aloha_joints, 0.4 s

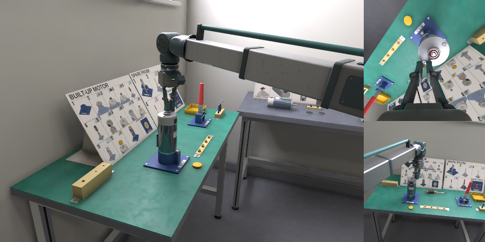R joints 24 95 190 190 0 -95 17, 814 -343 211, 0 0 -100, 66 75 0, 8. Torso joints 651. Base. Camera 452 498 500, 33 -88 -35, -93 -35 2
[0.423, 1.664, 0.190, 0.190, 0.003, -1.663, 0.301, 0.09, 0.651, 0.000, 0.000, 0.000]

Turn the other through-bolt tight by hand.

[0.429, 1.664, 0.187, 0.187, 0.002, -1.661, 1.124, 0.08, 0.651, 0.000, 0.000, 0.000]
